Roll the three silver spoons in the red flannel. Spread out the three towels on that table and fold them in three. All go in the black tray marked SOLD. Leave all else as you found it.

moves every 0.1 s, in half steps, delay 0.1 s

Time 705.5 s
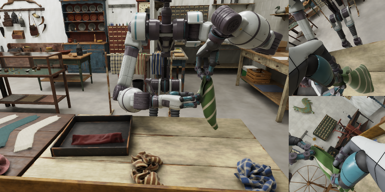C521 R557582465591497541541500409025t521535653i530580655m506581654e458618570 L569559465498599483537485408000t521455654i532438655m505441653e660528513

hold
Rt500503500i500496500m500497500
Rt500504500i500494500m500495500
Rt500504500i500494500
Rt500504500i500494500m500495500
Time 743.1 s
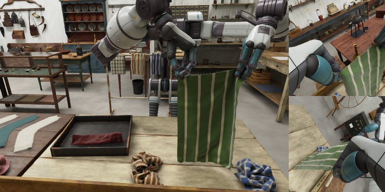C521 R532541418496593463599509514000t519550653i526563655m506558653e447535510 L582541413474597502535507593000t520451654i531439654m506439655e676514524

R496516506 L503514507500504496500
R495522509 L503520510499504494500
R494524512 L503522510498504492500
R496526515 L502524513497506490500
R496526515 L501526515497506490500
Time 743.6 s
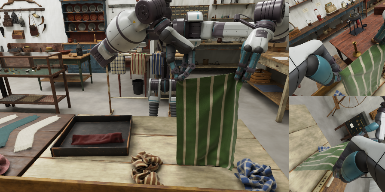C521 R531545420496593463599509514000t519550653i526563655m506558653e445539511 L583545414478598502537506593000t520451654i531439654m506439655e676514525

R500526518e481514511 L502526517498504492500
R502526521 L502526521500504491500
R502526528 L502526528499504489500
R501528530 L501526530498504487500
R501530535 L503528534498504487500
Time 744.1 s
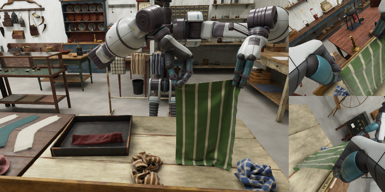C521 R531552426496593462599510514000t519550653i526563655m506558653e441544514 L584553420488599501542504590000t519451654i531439654m506439655e678516527

R503530538 L502530537499504489500
R501530539 L501532539500504491500e515498517
R503530538 L504530540500504491500
R504530540 L504530540501504493500
R504534540 L503534538502504495500
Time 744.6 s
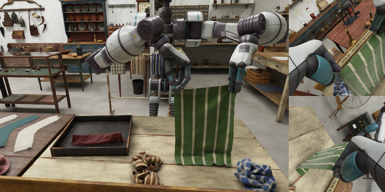C521 R532561436496593462599510514000t519550653i526563655m506558653e435551519 L585561430498600500546501589000t519451654i531439654m506439655e682516532

R503534538 L503534538501504497500
R503534538500502500500 L503534538
R503536538499504498500 L503536538500502500500
R504538540 L504538540497504499500
R504538540499504498500 L504538540
